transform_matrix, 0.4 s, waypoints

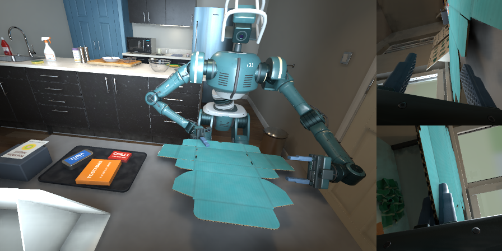R 351 -123 -7, 89 45 3, -3 0 100, 3. L 571 170 78, 4 -100 2, 44 0 -90, 65. Base. Camera 1087 -168 477, -89 -7 -46, -10 99 5
right matrix: -0.447 -0.028 0.894 0.351 0.894 -0.003 0.447 -0.123 -0.010 1.000 0.027 -0.007; gripper: 0.003
left matrix: -0.898 0.438 0.043 0.571 -0.047 0.002 -0.999 0.170 -0.437 -0.899 0.019 0.078; gripper: 0.065
base: 0.000 0.000 0.000

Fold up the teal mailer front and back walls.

right matrix: -0.448 0.003 0.894 0.350 0.894 0.003 0.448 -0.123 -0.002 1.000 -0.004 -0.022; gripper: 0.000
left matrix: -0.898 0.437 0.043 0.571 -0.047 0.002 -0.999 0.170 -0.437 -0.899 0.019 0.078
